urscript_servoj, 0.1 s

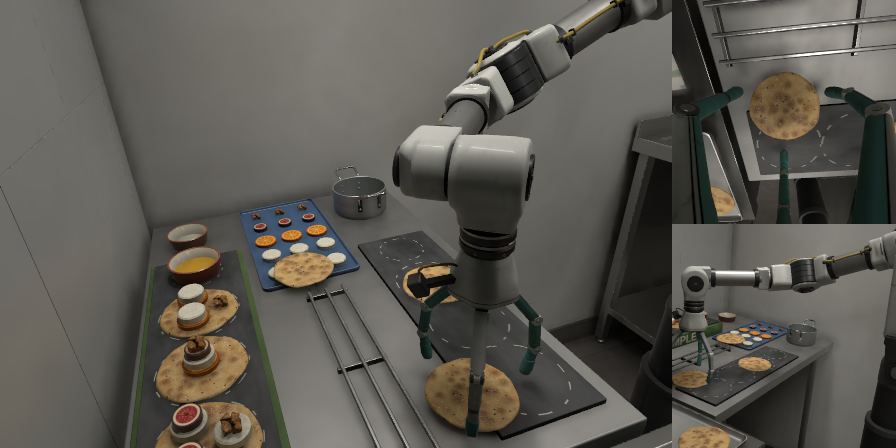R joints 64 7 -70 53 -120 87 -9, 612 47 37, 0 0 -100, -63 -78 0, 137, tips 0 -75 200, 65 37 199, -65 37 199. Torso joints 531. Base. Camera 910 390 499, -30 -84 -45, -93 37 -7
servoj([1.1211, 0.1228, -1.2151, 0.9294, -2.1006, 1.5212, -0.1549])
rq_move(56)
set_thumb([0.000, -0.075, 0.200])
set_index([0.065, 0.037, 0.199])
set_middle([-0.065, 0.037, 0.199])
set_torso([0.531])
set_base([0.000, 0.000, 0.0000])

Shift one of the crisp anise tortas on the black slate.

servoj([1.1329, 0.0795, -1.2031, 0.8092, -2.0701, 1.5355, -0.2521])
rq_move(55)
set_index([0.064, 0.037, 0.199])
set_middle([-0.064, 0.037, 0.199])
set_base([0.000, 0.000, -0.0001])
